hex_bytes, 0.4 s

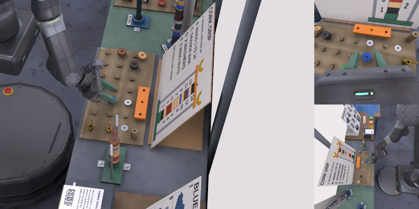R -56 1355 1077, 70 71 11, 16 -1 -99, 42. Base. Camera 1402, 6 79 61, 100 -7 0

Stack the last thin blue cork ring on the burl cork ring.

7CD7E98328008008009E9800800800
